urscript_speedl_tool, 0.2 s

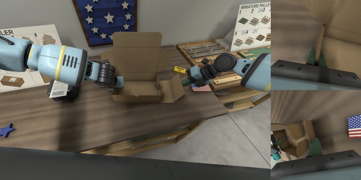R 241 451 377, -53 83 17, 84 54 -1, 0. L -111 476 390, 0 88 47, 100 0 -1, 9. Base. Head 4 53. Camera 511, 0 79 61, 100 0 0

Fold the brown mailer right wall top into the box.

speedl(in_tool([-0.024, -0.025, 0.050, 0.07, 0.02, 0.02]), a=5) # right
rq_move(227) # right
speedl(in_tool([0.000, 0.000, 0.000, 0.00, 0.00, 0.00]), a=5) # left
rq_move(255) # left
set_base([0.000, 0.000, 0.00])
set_head([0.00, 0.00])
